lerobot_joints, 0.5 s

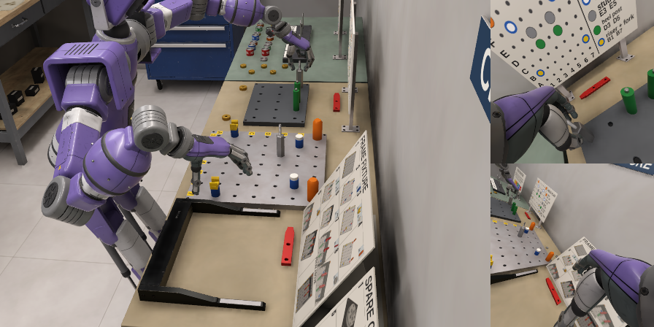R joints 20 59 35 114 90 -91 -20, 388 -383 243, 14 10 -98, 81 56 17, 96, tips 15 -12 123, 21 106 124, 4 106 125, -13 107 122. L joints 106 76 -109 61 116 -38 -26, 500 581 85, 0 0 -100, -100 0 0, 31, tips 15 -23 125, 24 -69 126, 6 -70 126, -10 -40 66. Torso joints 496. Base. Camera 626 -1335 924, -15 82 -55, 99 15 -6
{"right_j1.pos": 19.5, "right_j2.pos": 58.9, "right_j3.pos": 35.4, "right_j4.pos": 114.0, "right_j5.pos": 89.8, "right_j6.pos": -90.8, "right_j7.pos": -20.3, "right_grip.pos": 100, "right_thumb_x.pos": 15.0, "right_thumb_y.pos": -12.1, "right_thumb_z.pos": 123.0, "right_index_x.pos": 21.1, "right_index_y.pos": 105.8, "right_index_z.pos": 124.2, "right_middle_x.pos": 4.0, "right_middle_y.pos": 106.4, "right_middle_z.pos": 125.3, "right_ring_x.pos": -12.5, "right_ring_y.pos": 106.8, "right_ring_z.pos": 121.6, "left_j1.pos": 106.3, "left_j2.pos": 76.4, "left_j3.pos": -108.7, "left_j4.pos": 61.3, "left_j5.pos": 115.6, "left_j6.pos": -38.2, "left_j7.pos": -26.3, "left_grip.pos": 33, "left_thumb_x.pos": 15.4, "left_thumb_y.pos": -23.0, "left_thumb_z.pos": 124.6, "left_index_x.pos": 23.7, "left_index_y.pos": -69.3, "left_index_z.pos": 125.7, "left_middle_x.pos": 6.0, "left_middle_y.pos": -69.5, "left_middle_z.pos": 125.6, "left_ring_x.pos": -9.9, "left_ring_y.pos": -40.2, "left_ring_z.pos": 65.6, "t1.pos": 495.9, "forward.pos": 0.0, "left.pos": 0.0, "turn_left.pos": 0.0}

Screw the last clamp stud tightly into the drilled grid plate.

{"right_j1.pos": 19.5, "right_j2.pos": 58.9, "right_j3.pos": 35.4, "right_j4.pos": 114.0, "right_j5.pos": 89.8, "right_j6.pos": -90.8, "right_j7.pos": -20.2, "right_grip.pos": 100, "right_thumb_x.pos": 14.9, "right_thumb_y.pos": -12.0, "right_thumb_z.pos": 123.1, "right_index_x.pos": 21.1, "right_index_y.pos": 105.6, "right_index_z.pos": 124.3, "right_middle_x.pos": 3.9, "right_middle_y.pos": 106.3, "right_middle_z.pos": 125.3, "right_ring_x.pos": -12.6, "right_ring_y.pos": 106.7, "right_ring_z.pos": 121.6, "left_j1.pos": 101.9, "left_j2.pos": 75.1, "left_j3.pos": -107.9, "left_j4.pos": 59.4, "left_j5.pos": 119.1, "left_j6.pos": -35.4, "left_j7.pos": -29.3, "left_grip.pos": 4, "left_thumb_x.pos": 14.5, "left_thumb_y.pos": -29.5, "left_thumb_z.pos": 124.6, "left_index_x.pos": 23.8, "left_index_y.pos": -58.2, "left_index_z.pos": 125.8, "left_middle_x.pos": 6.0, "left_middle_y.pos": -58.3, "left_middle_z.pos": 125.7, "left_ring_x.pos": -9.9, "left_ring_y.pos": -40.1, "left_ring_z.pos": 65.3, "t1.pos": 495.9, "forward.pos": -0.1, "left.pos": 0.1, "turn_left.pos": 0.0}
